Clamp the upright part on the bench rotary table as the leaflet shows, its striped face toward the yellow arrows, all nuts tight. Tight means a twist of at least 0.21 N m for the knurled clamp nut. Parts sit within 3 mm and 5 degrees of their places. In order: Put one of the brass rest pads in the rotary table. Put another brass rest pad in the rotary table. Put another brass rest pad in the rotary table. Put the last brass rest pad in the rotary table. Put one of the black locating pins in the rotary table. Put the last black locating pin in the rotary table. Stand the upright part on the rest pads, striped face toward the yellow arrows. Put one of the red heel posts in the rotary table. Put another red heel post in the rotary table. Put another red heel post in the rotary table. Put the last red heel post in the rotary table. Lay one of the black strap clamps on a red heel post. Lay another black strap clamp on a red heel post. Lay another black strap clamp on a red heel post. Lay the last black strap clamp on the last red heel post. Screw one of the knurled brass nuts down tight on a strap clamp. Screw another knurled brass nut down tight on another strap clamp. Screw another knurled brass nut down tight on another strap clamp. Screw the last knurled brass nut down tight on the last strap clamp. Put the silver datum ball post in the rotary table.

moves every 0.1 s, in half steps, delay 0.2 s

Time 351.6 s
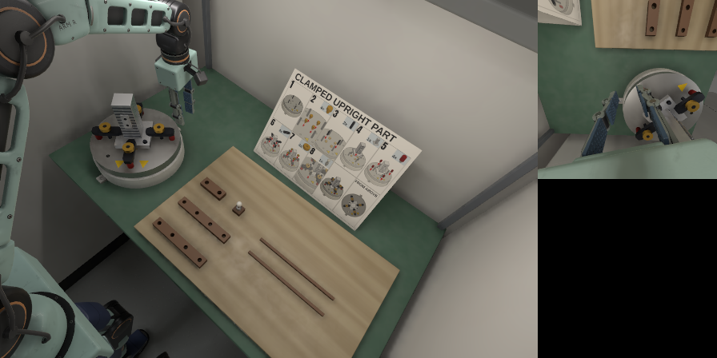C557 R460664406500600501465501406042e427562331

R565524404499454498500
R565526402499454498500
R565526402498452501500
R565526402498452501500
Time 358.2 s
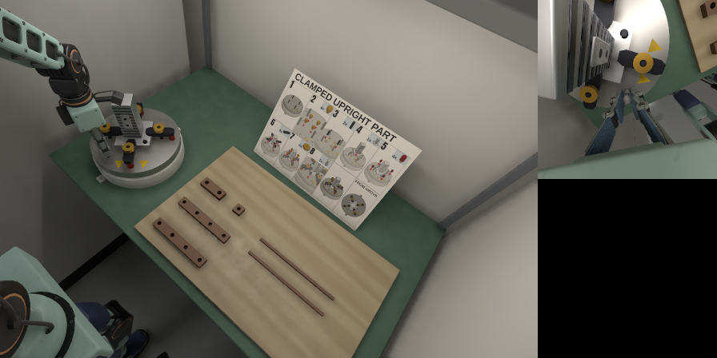C557 R405679382500600501558501418015e411548318

R500510500
R500510500
R500508500
R500508500
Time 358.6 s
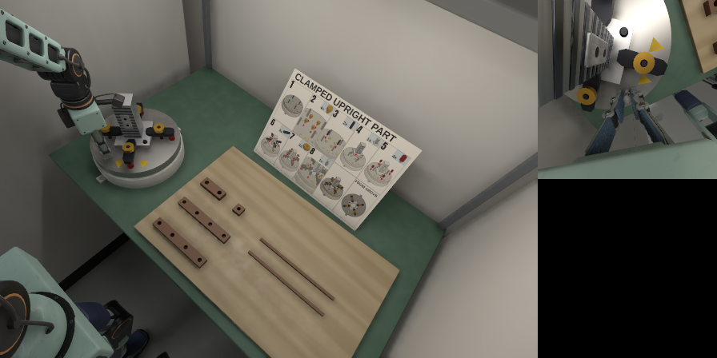C557 R405681382499600501558501418015e411549320

R500508500
hold
hold
R500500500
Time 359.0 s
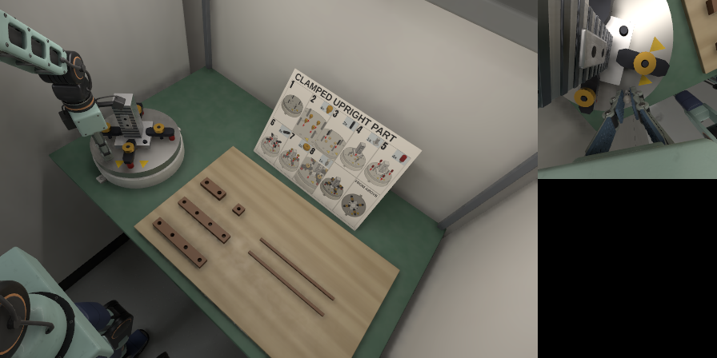C557 R405682382500600501558501418015e410550320

hold
hold
hold
R500500500500500500535
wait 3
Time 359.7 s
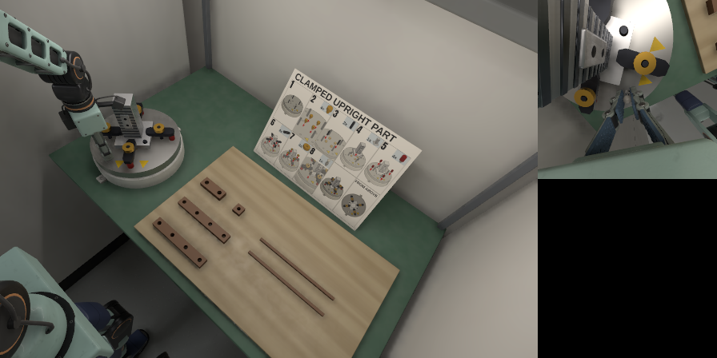C557 R405682382500600501558501418018e411550320

hold
hold
R500496500
R500486500
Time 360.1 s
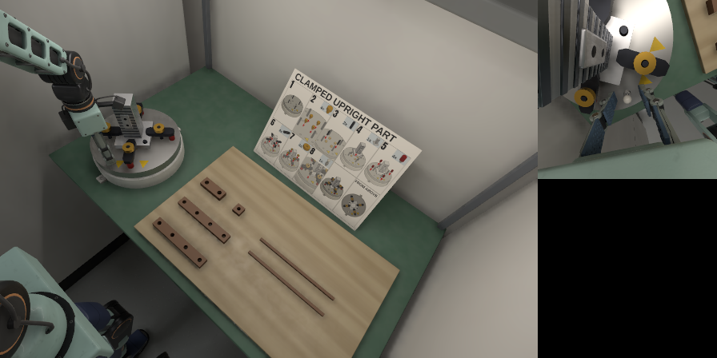C557 R405682382500600501558501418050e410550320

R500470500
R500454500
R499440498
R493424490
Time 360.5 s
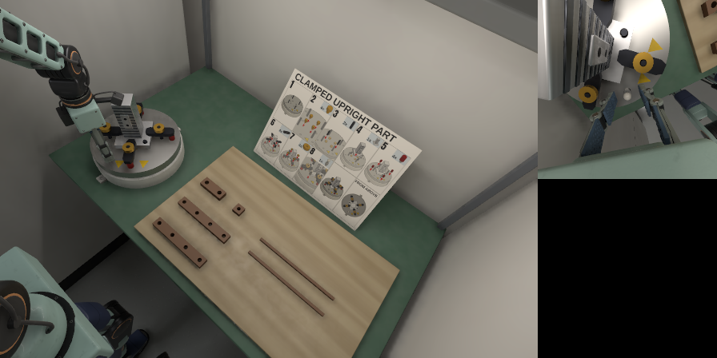C557 R405678382499600501558501418050e411548318

R487412483
R483406478
R481412479
R483422481
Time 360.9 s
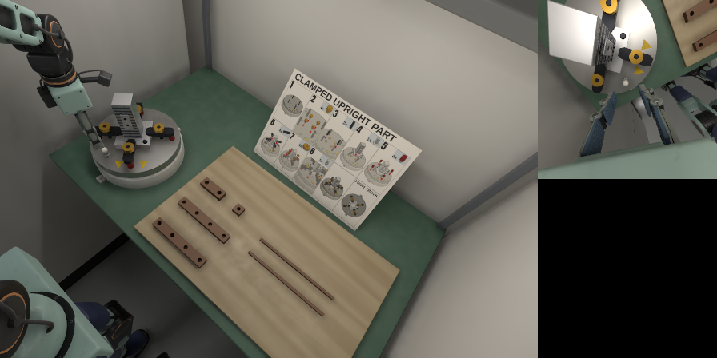C557 R403660380500600502558502418050e411541309

R484436482
R488450484
R490464487
R492484493
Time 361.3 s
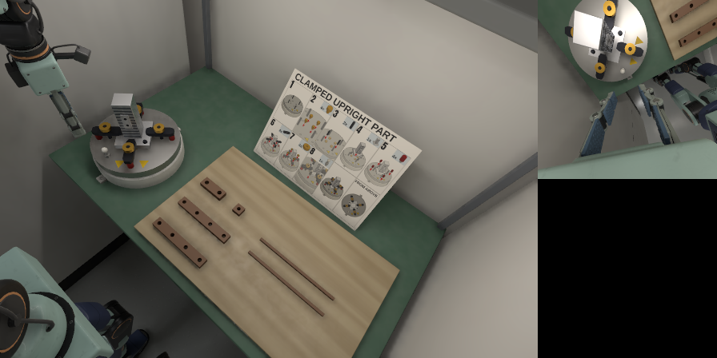C557 R400644375500600502558502418050e411535297

R495500496
hold
hold
hold
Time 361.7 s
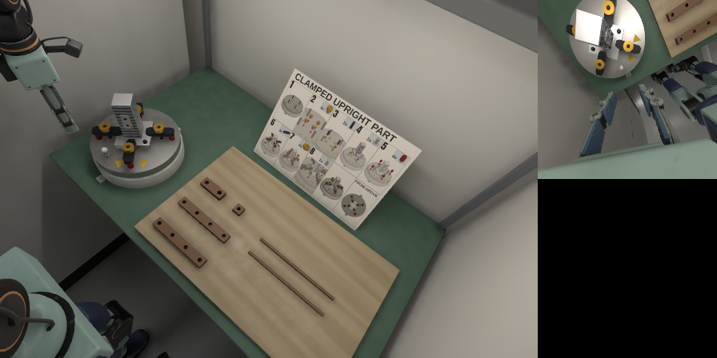C557 R398641374500600502558501418050e411534294

hold
hold
hold
hold
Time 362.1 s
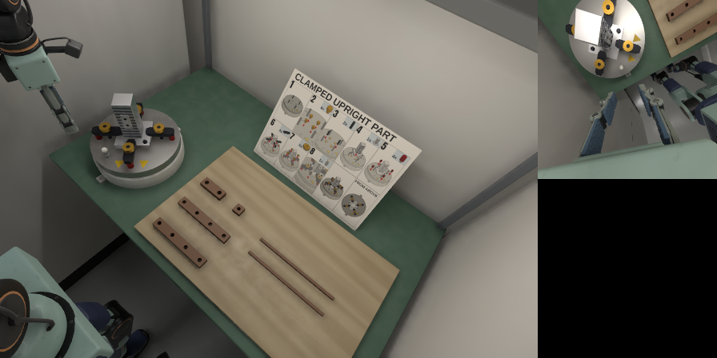C557 R398641374500600501558501418050e411534294

hold
hold
hold
hold
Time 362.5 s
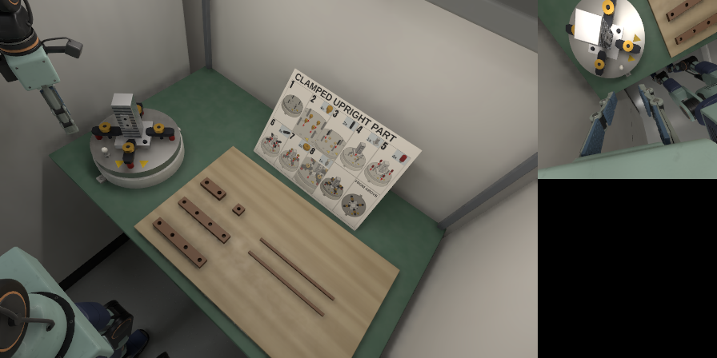C557 R398641374500600501558501418050e411534294

done
